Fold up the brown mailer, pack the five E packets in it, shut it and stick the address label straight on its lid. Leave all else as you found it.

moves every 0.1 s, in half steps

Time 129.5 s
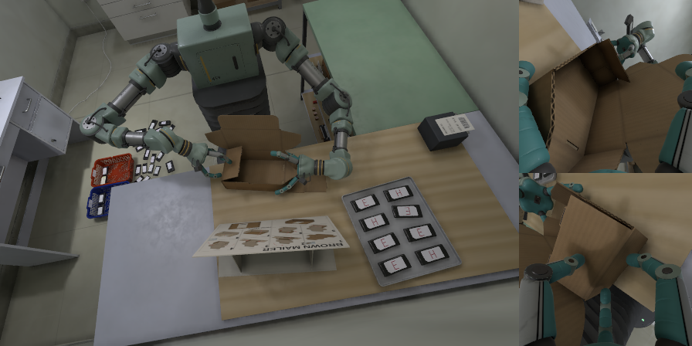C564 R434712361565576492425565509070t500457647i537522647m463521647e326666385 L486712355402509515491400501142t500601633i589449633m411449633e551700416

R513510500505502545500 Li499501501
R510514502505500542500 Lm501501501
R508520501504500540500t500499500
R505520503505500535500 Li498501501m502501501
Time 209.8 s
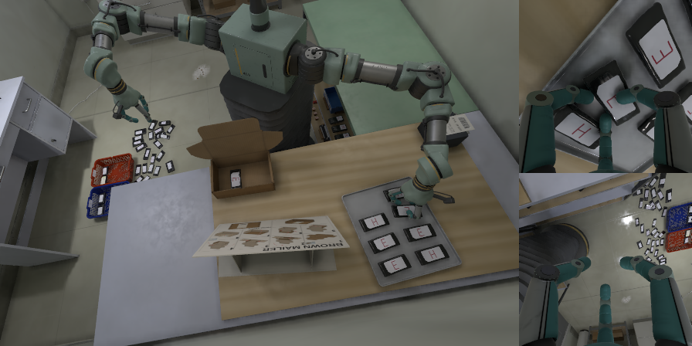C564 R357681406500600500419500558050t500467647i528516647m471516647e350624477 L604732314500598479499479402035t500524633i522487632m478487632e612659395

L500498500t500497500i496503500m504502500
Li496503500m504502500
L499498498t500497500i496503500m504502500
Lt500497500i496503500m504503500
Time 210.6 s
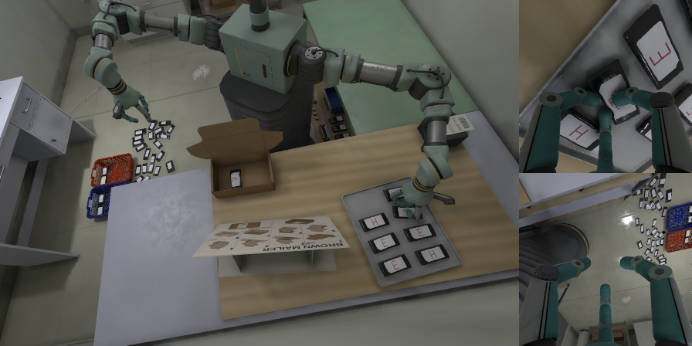C564 R357681406500600500419500558050t500467647i528516647m471516647e350624477 L604732313500598479499479402019t500518633i515492633m486492633e612659394

Lt500496500i495503500m505503500
L498484501t500495499i495503499m505503499
L495466504500502500500t500495499i495503499m505503499
L479442509502508499500t500494499i494503499m505503499
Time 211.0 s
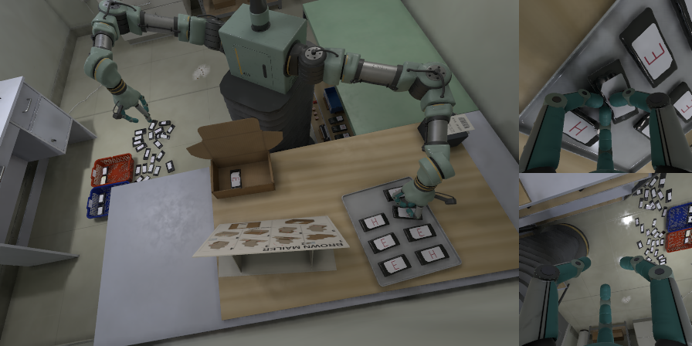C564 R357681406500600500419500558050t500467647i528516647m471516647e350624477 L603729313499598479498479402010t500515634i510494634m490494633e612658394

L453424518506516498500t500494499i495503499m505503499e500490500
L400410526513534497500t500494499i494504499m505504499e492486483
L354406533519550495500t500499499i494504499m505504499e483486460
L316408540522562492500t500500498m506504499e472490433
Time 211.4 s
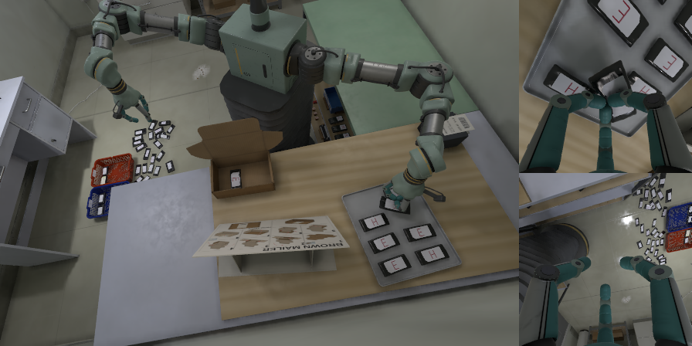C564 R357681406500600500419500558050t500467647i528516647m471516647e350624477 L586715317498599486478486403004t500513635i506496635m493496635e612656392

L301414547522568492500i494504498m506504498
L295426557517572496500i494504498m507504498
L293438569513576500500t500495497i495503496m504502496
L292452580507580502500t500492496i492504493m507503494
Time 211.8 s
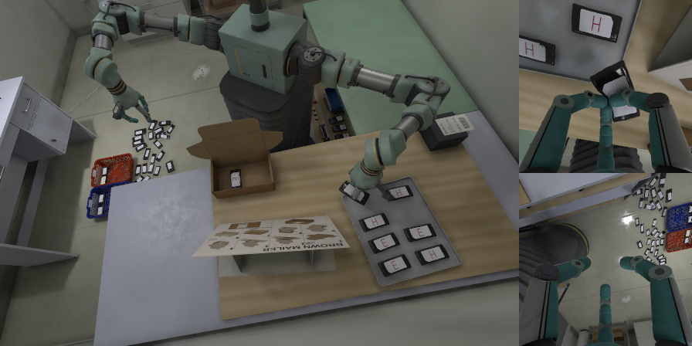C564 R357681406500600500419500558050t500467647i528516647m471516647e350624477 L552703326498600496441496419001t500514634i505497635m495498635e605655379

L293464587502582506500t500490494i490506490m509504491
L292474593498582510500t500492495
Re500500497 L292480595496582511500e389510381
L291482594494580512500i490505492
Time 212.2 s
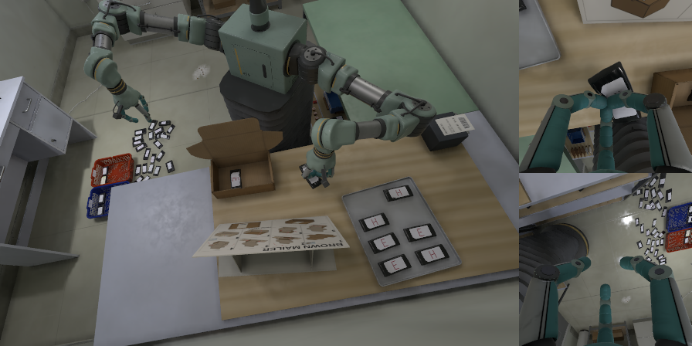C564 R357681406500600500419500558050t500467647i528516647m471516647e350624477 L518699341492600497411492455000t500511633i505498634m495498633e591657361

L290484587495574509500
L285492570496558508500
L284502553498542507500
L290518535499524506500
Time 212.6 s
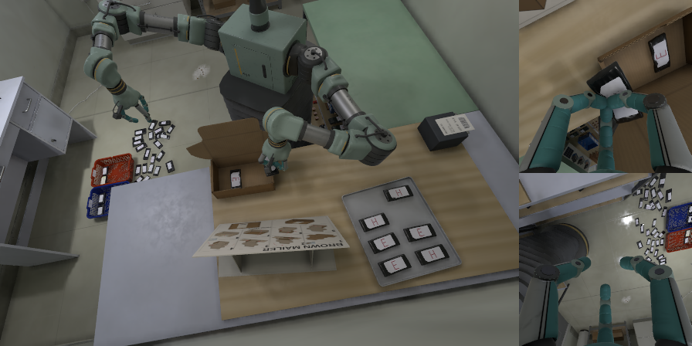C564 R357681406500600500419500558050t500467647i528516647m471516647e350624477 L482698351488599498402487486000t500511632i505497634m494498633e560658340

L309536520
L351564512500504503500
L395590507
L444614504
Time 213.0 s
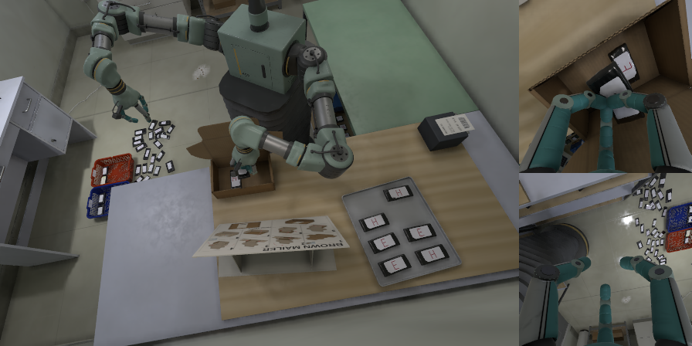C564 R357681406500600500419500558050t500467647i528516647m471516647e350624477 L458709353487599499401487489000t500511632i505498634m495498633e533664334

L481622502
L517608502
L542582505
L548556505
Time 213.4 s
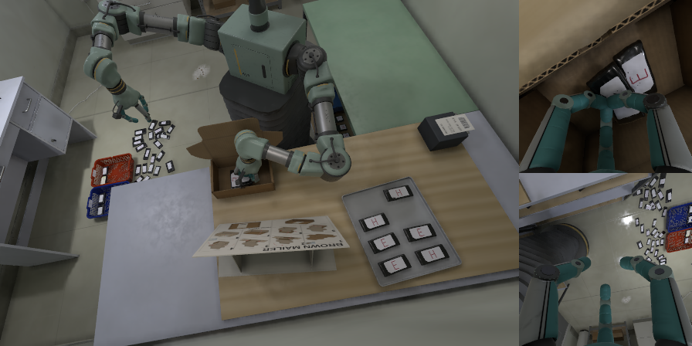C564 R357681406500600500419500558050t500467647i528516647m471516647e350624477 L460727354487599498402486489000t500510633i505498634m495498633e534675335

L541538506
L527522504
hold
hold
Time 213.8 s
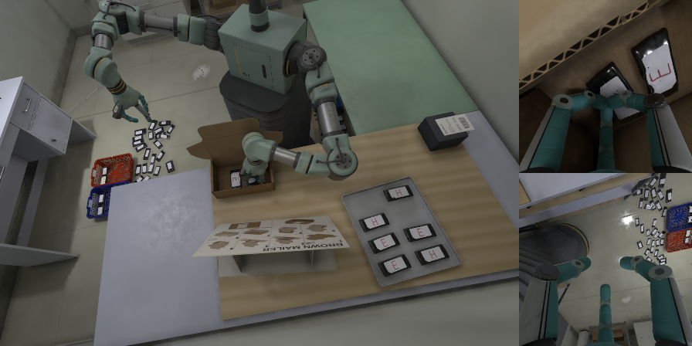C564 R357681406500600500419500558050t500467647i528516647m471516647e350624477 L464731354486599498402486489000t500510632i505498634m495498633e540678337

hold
hold
hold
hold
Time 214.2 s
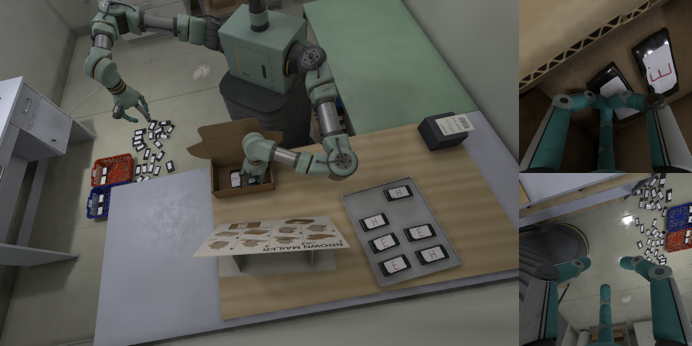C564 R357681406500600500419500558050t500467647i528516647m471516647e350624477 L464731354486599498402486489000t500510632i505498634m495498633e540678337

hold
hold
Lm509504494
Lt500500498i497501495m502500496
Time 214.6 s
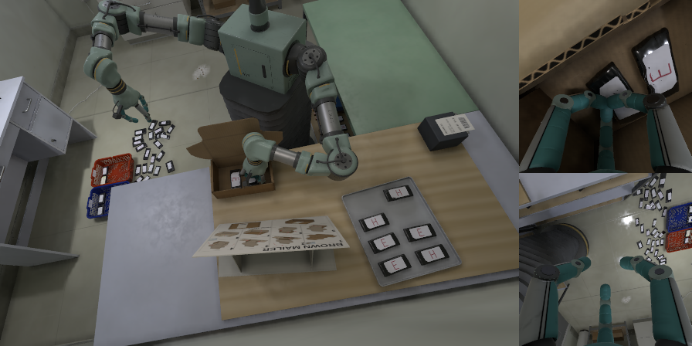C564 R357681406500600500419500558050t500467647i528516647m471516647e350624477 L464731354486599498402486489000t500510633i505498634m495498633e540678337

Lt500511501i510493498m490493499
Lt500518501i519488499m481488500
Lt500517501i520488500m480488501
Li514492501
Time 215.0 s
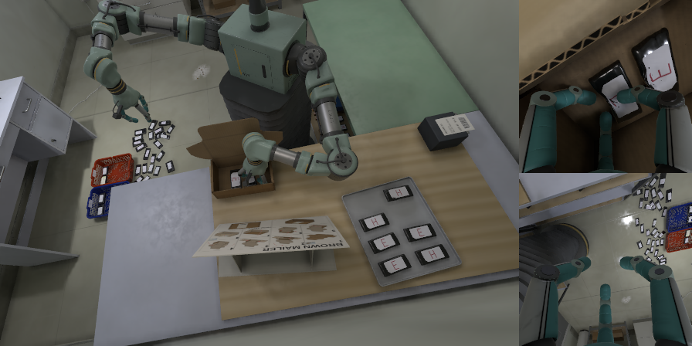C564 R357681406500600500419500558050t500467647i528516647m471516647e350624477 L464731354486599498402486489037t500528634i522487632m478488633e540678337

Lt500503500i506497500m495496500
Li501499500m499499500
Lt500499499
hold
L501494502
L504472499
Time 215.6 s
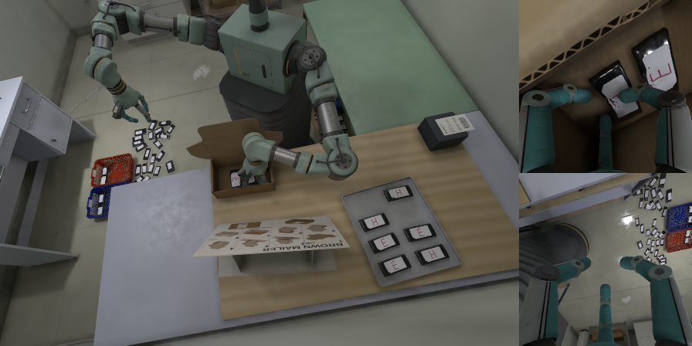C564 R357681406500600500419500558050t500467647i528516647m471516647e350624477 L464731354486599498402486489043t500529633i525485633m475485633e540678337

L507442497
L518390493
L535350495
L582350493
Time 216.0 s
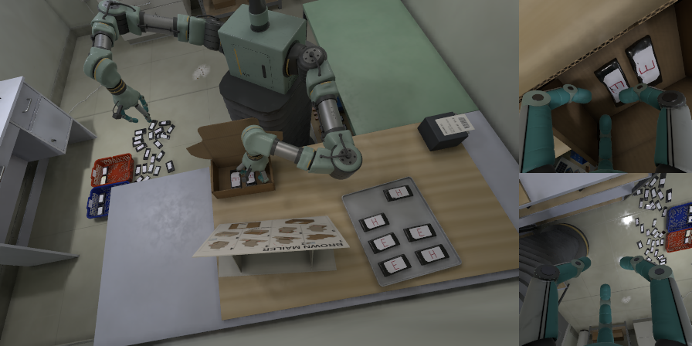C564 R357681406500600500419500558050t500467647i528516647m471516647e350624477 L466716353486599498402486489043t500529633i525485633m475485633e541669335

L635378492502496499500
L683420481503482497500
L708452469505464496500
L719482453505438493500
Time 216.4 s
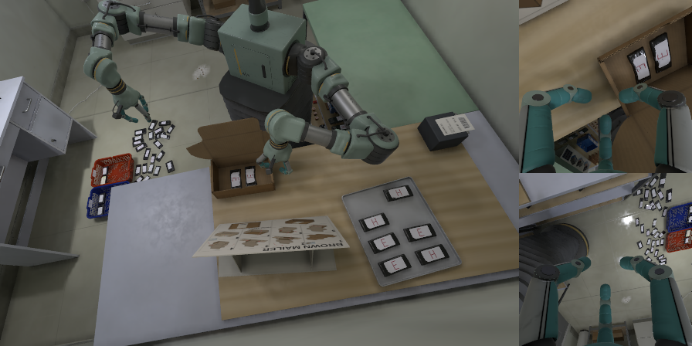C564 R357681406500600500419500558050t500467647i528516647m471516647e350624477 L492700350487599498403487481043t500529633i525485633m475485632e567658343

L718498440508416491500
L717508431508402488500
L716512424508396488500
L715516420507398489500
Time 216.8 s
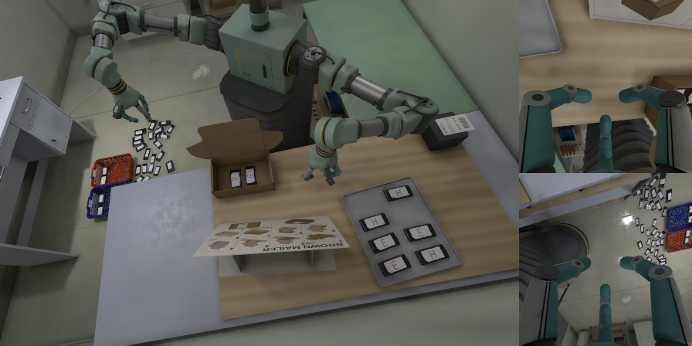C564 R357681406500600500419500558050t500467647i528516647m471516647e350624477 L528700338493600497424493435043t500529633i525485633m475485632e596657366

L714520415504402489500
L710526410498410491500
L707534403492418493500
L703542395485426497500e523502538
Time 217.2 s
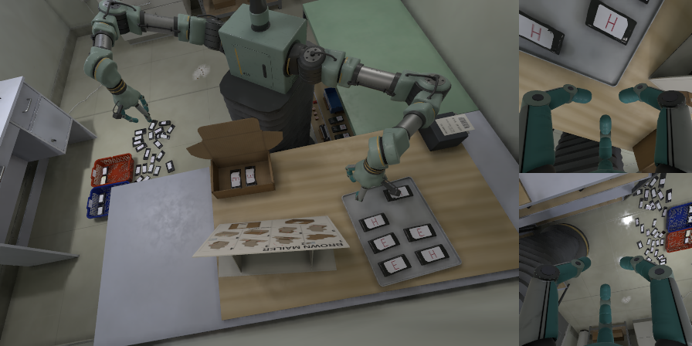C564 R357681406500600500419500558050t500467647i528516647m471516647e350624477 L563704323498600496468496405043t500529633i525485633m475485632e606654381

L698548389480434498500
L690548388479440499500
L679548394478446498500
L644538415480456498500
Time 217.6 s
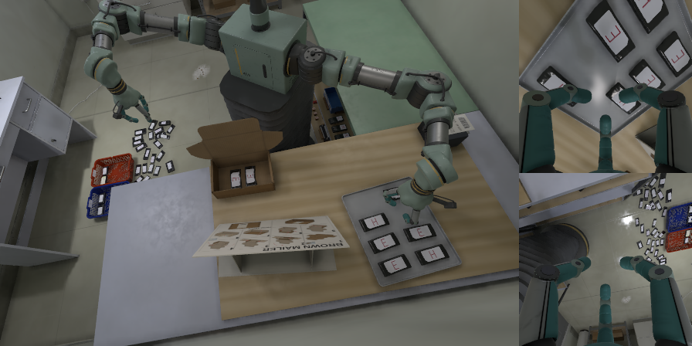C564 R357681406500600500419500558050t500467647i528516647m471516647e350624477 L595712305500599486503486401043t500529633i525485633m475485632e607655382

L605528439485468497500
L558514464490482498500
hold
L506500495
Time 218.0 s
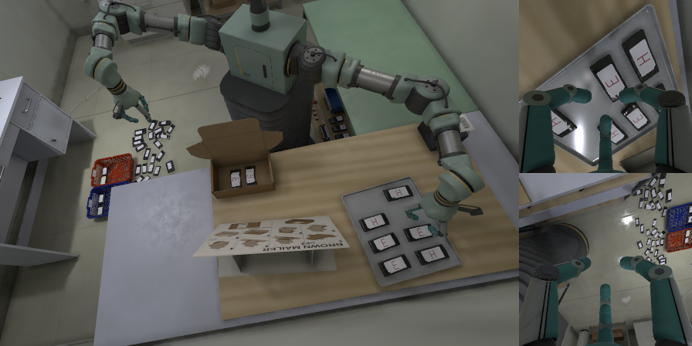C564 R357681406500600500419500558050t500467647i528516647m471516647e350624477 L608716296503598480517480404043t500529633i525485633m475485632e605656379

hold
hold
hold
hold
L497496503
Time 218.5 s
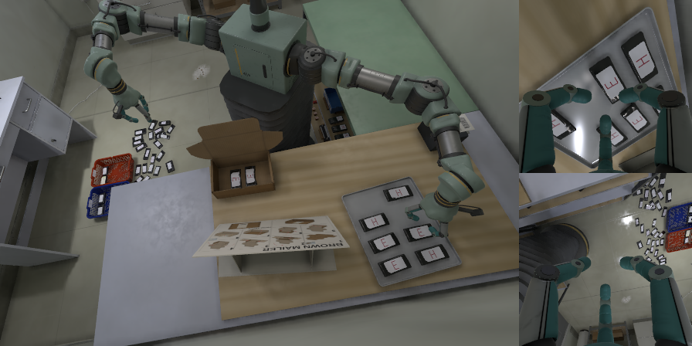C564 R357681406500600500419500558050t500467647i528516647m471516647e350624477 L608716296503598480517479404043t500529633i525485633m475485632e605656379

L495496504
hold
hold
hold
L497518500500498500500
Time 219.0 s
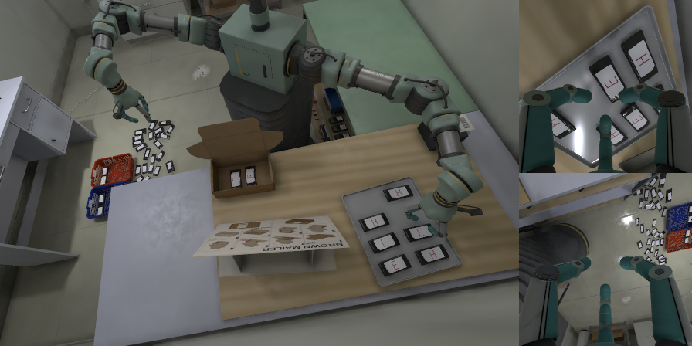C564 R357681406500600500419500558050t500467647i528516647m471516647e350624477 L608716296503598480517479404043t500529633i525485633m475485632e605656379

L496540498
L495564497500496500500
L495572497
L494564499
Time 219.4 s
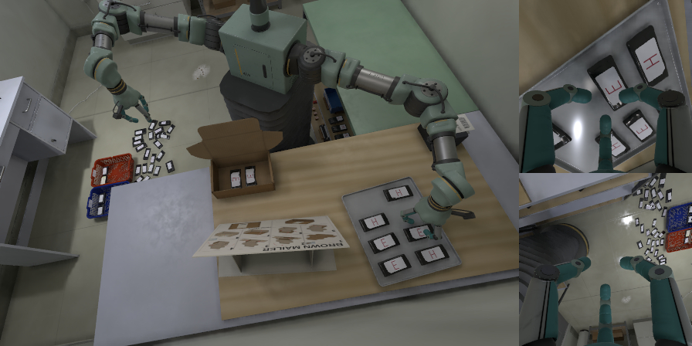C564 R357681406500600500419500558050t500467647i528516647m471516647e350624477 L607725295504598480519480404043t500529633i525485633m475485632e604657377

L496546501
hold
L500508503
hold
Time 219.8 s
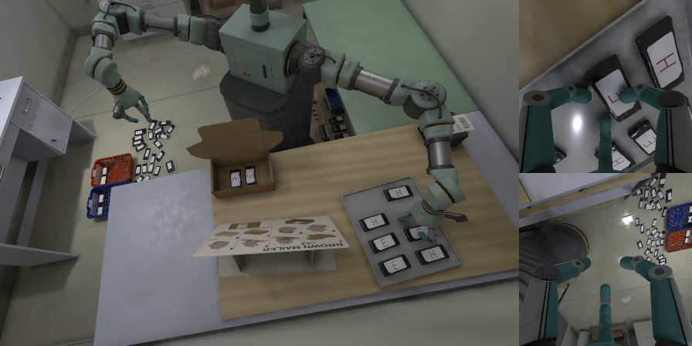C564 R357681406500600500419500558050t500467647i528516647m471516647e350624477 L607731295504598480519480404043t500529633i525485633m475485632e603658376

Li500501500
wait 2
Lt500495500i496502500m504502500
L500496500
Lt500495500i496502500m504502500
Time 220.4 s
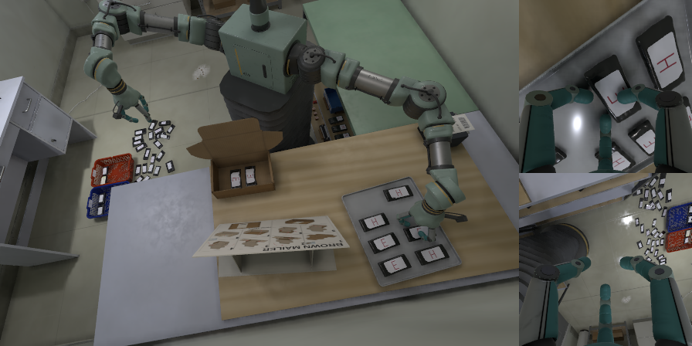C564 R357681406500600500419500558050t500467647i528516647m471516647e350624477 L607732295504598480519480404036t500526632i523487632m477487632e603658376

L499496498t500497500i496502500m504502500
Lt500497500i496502500m504502500
L499496498i496502500m504502500
Lt500497500i496503500m504503500
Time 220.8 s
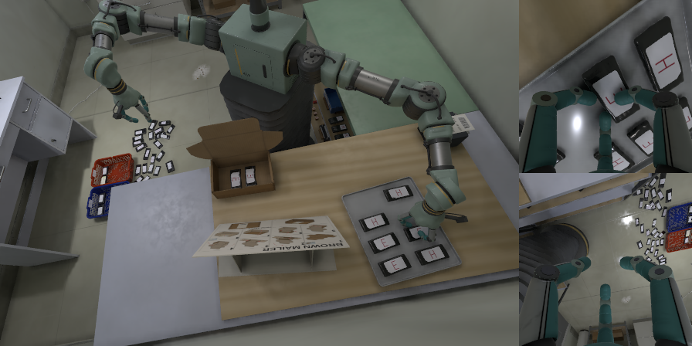C564 R357681406500600500419500558050t500467647i528516647m471516647e350624477 L607732294504598480519480404028t500522632i519489632m481489633e603658375

L500498500t500497500i496503500m504503500
L500498500t500496500i496503500m504503500
L500498500t500496500i496503500m505503500
L500498500t500496500i495503500
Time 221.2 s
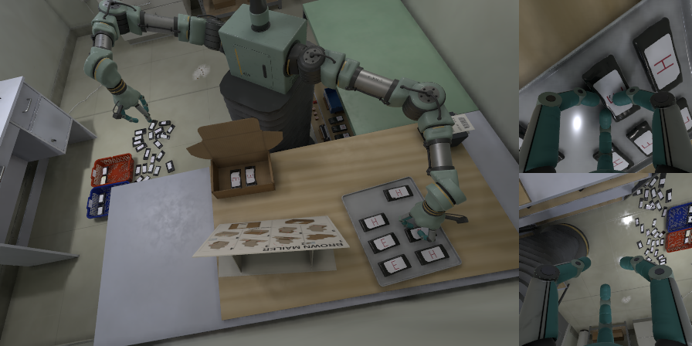C564 R357681406500600500419500558050t500467647i528516647m471516647e350624477 L607732294504598480519480404021t500520633i515491633m485491633e603658375

L500494500t500495499i495503499m505503499
L500482500t500495499i495503499m505504499
L495466504t500499499i495503499m505504499
L480444516502504499500i495504499m505504499
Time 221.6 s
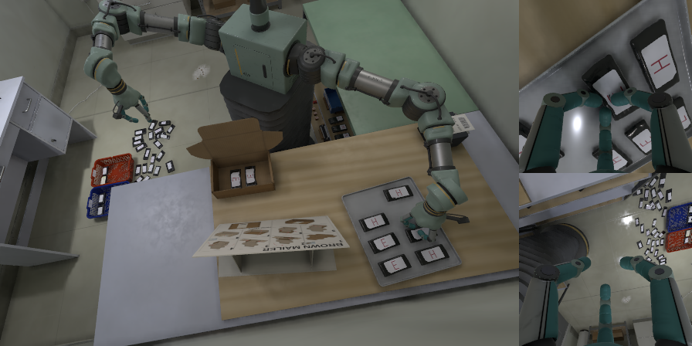C564 R357681406500600500419500558050t500467647i528516647m471516647e350624477 L607730294504598480519480404014t500518634i511493634m488493634e603658375

L454426532504512499500i495504499m506504499
L408416558510528500500i494504499m506503499
L366414582516542500500i494503499m506503499e517490525
L336418599520552499500i494504498m506504498e508496514
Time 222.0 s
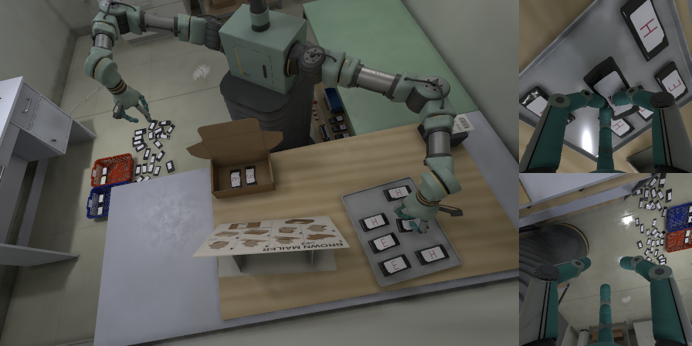C564 R357681406500600500419500558050t500467647i528516647m471516647e350624477 L595718301502599484507484402009t500519634i508495635m492495635e606656380

L321420606522558498500i493504498m507504498
L312428608520564499500i497502498m507504498
L306436607517572499500t500495497i495502496m504503496
L302448605511580501500t500492496i492504493m507504494
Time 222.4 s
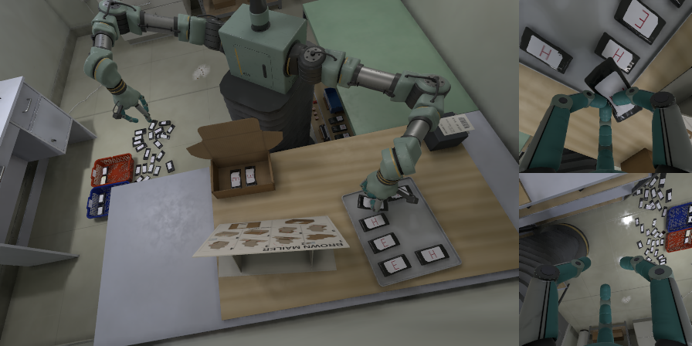C564 R357681406500600500419500558050t500467647i528516647m471516647e350624477 L564706319499600494472494404006t500520634i507497635m496497635e605655379

L298458603507586505500t500490495i489505491m509505492
L297468602501594507500m509505493
Re500500497 L293476600498598510500e413510395
L292480598495600509500
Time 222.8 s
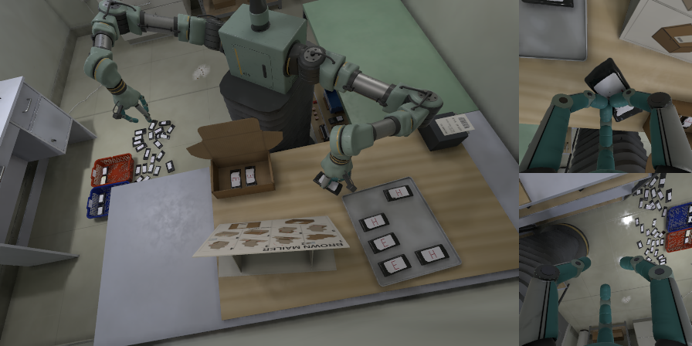C564 R357681406500600500419500558050t500467647i528516647m471516647e350624477 L530700335495600496428494431002t500515632i506498634m496498633e596657366

L289482592493598511500
L288486581495586509500
L284492566498572510500
L279498547498550507500
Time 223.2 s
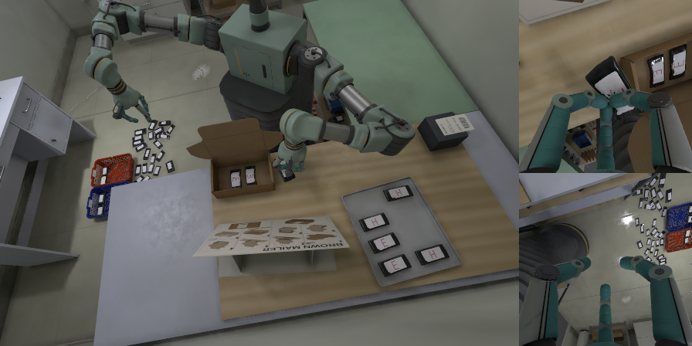C564 R357681406500600500419500558050t500467647i528516647m471516647e350624477 L495698348489599497404488475002t500515632i506498634m495498633e569658344

L276504531499532506500
L278510517500518503500
L286520508500508503500
L320544503
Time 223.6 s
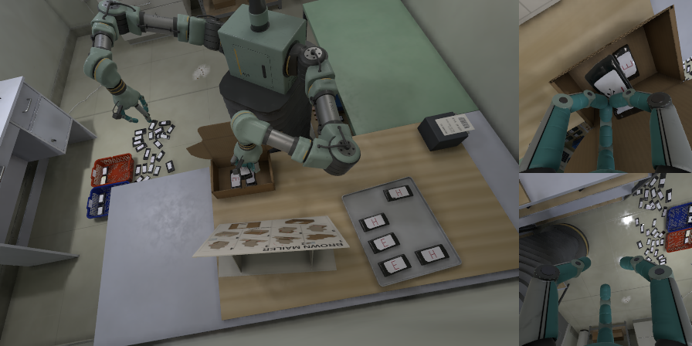C564 R357681406500600500419500558050t500467647i528516647m471516647e350624477 L458699352487599499401487489002t500515632i506498634m495498633e531658334

L365572501
L423600500
L470616498
L514606502
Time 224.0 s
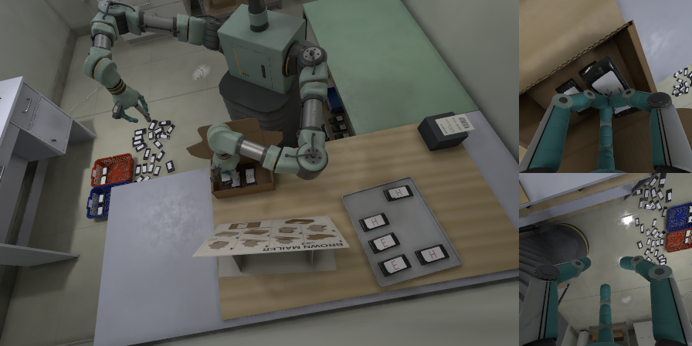C564 R357681407500600500419500558050t500467647i528516647m471516647e350624477 L440714352487599499401487489002t500515632i506498634m495498633e515667335

L541582503
L548556505
L541538506i489504493
L527522504
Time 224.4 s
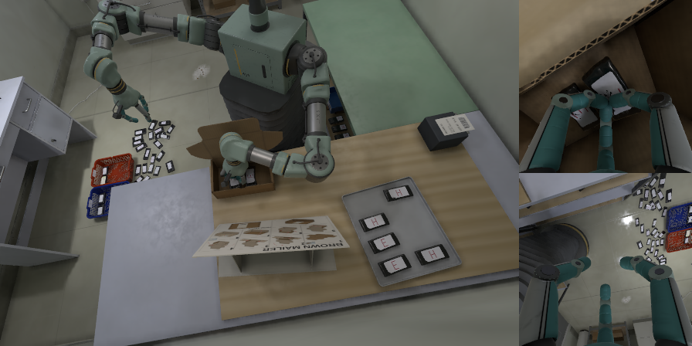C564 R357681406500600500419500558050t500467647i528516647m471516647e350624477 L447726352486599498402486489002t500515632i506498634m495498633e522675335

hold
hold
hold
L501498502
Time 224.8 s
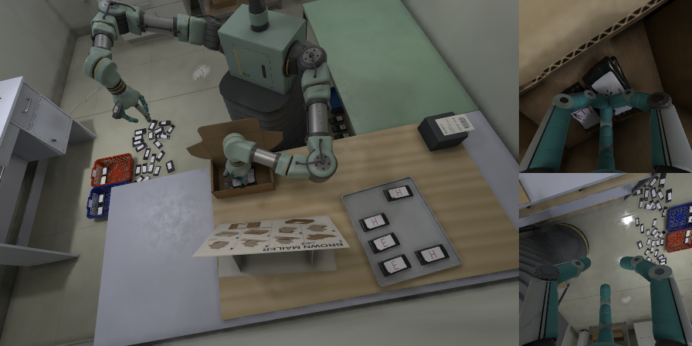C564 R357681406500600500419500558050t500467647i528516647m471516647e350624477 L448727352486599498402486489001t500515632i506499634m495499633e524676335

hold
hold
hold
L506498501
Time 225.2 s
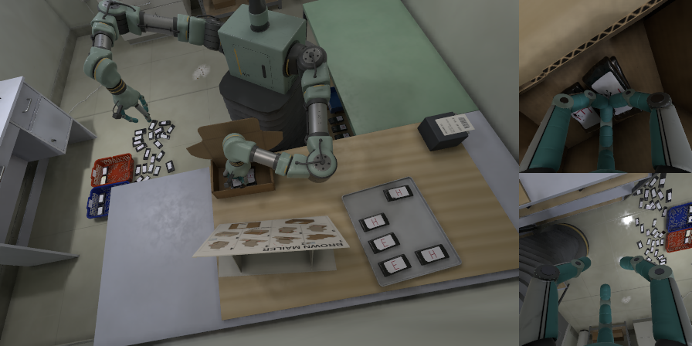C564 R357681406500600500419500558050t500467647i528516647m471516647e350624477 L448727352486599498402486489001t500515632i506499634m495499633e524676335

hold
hold
hold
hold
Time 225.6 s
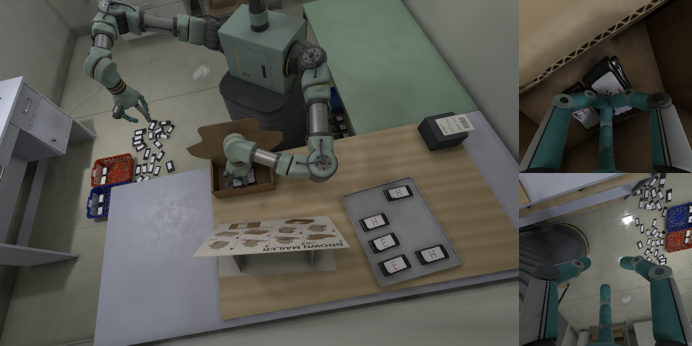C564 R357681406500600500419500558050t500467647i528516647m471516647e350624477 L448727352486599498402486489001t500514632i506499634m495499633e524676335

hold
hold
hold
hold
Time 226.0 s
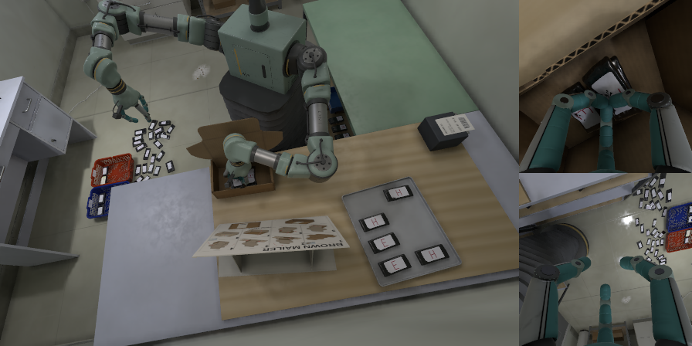C564 R357681406500600500419500558050t500467647i528516647m471516647e350624477 L448727352486599498402486489001t500514632i506499634m495499633e524676335

hold
hold
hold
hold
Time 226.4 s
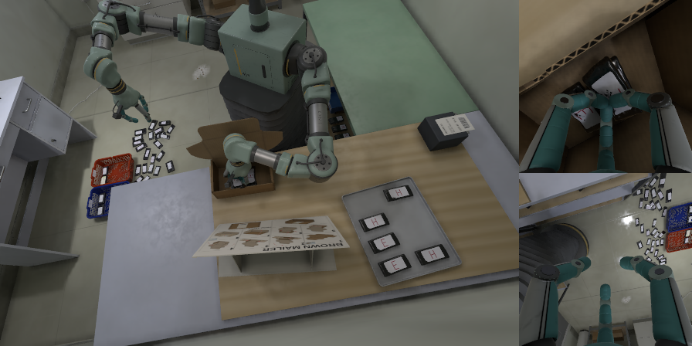C564 R357681406500600500419500558050t500467647i528516647m471516647e350624477 L448727352486599498402486489001t500514632i506499634m495499633e524676335

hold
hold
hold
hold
